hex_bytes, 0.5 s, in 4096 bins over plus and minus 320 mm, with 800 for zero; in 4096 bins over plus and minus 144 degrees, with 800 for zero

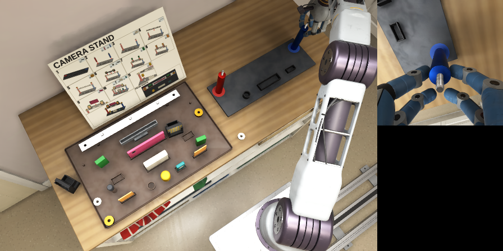R 462 965 746, 0 100 1, -25 -1 97, 23, tips 18 -19 147, 18 20 147, -18 13 146, -18 -13 146. Camera 1097, 0 94 34, 100 0 0

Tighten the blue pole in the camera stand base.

82A7A87FF7FF803AA9F5680586D7BF80076D79A8007797A78008817A7
